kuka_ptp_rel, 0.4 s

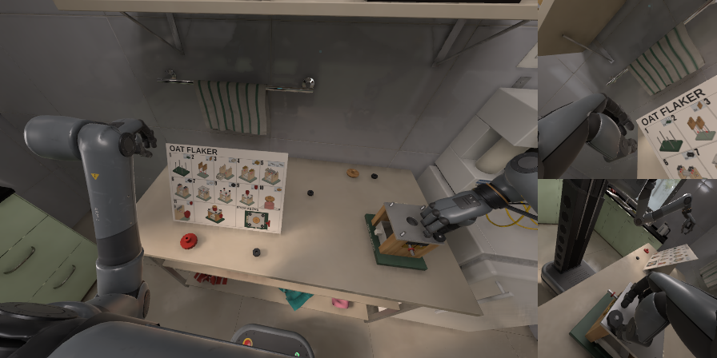R joints 12 69 -3 94 108 -99 -84, 455 -411 158, -2 0 -100, -18 98 0, 17, tips 15 21 124, 25 65 124, 6 44 75, -13 40 66. L joints 10 20 22 136 14 -93 9, 501 420 317, 32 10 -94, -91 -24 -34, 14, tips 16 -31 123, 25 -62 124, 6 -62 124, -13 -40 66. Torso joints 693. Base. Camera 130 12 648, 68 11 -73, 16 -99 0

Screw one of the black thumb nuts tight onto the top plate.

R: PTP_REL {A1 -5.16, A2 1.90, A3 3.81, A4 1.97, A5 1.59, A6 0.19, A7 -1.38}
R: GRIP(5.8)
R: SET_thumb({thumb_x 1.6, thumb_y 2.6, thumb_z 0.0})
R: SET_index({index_x -0.3, index_y 3.0, index_z 0.7})
L: PTP_REL {A1 -0.24, A2 -0.05, A3 0.42, A4 0.52, A5 0.29, A6 -0.19, A7 -0.17}
L: GRIP(14.3)
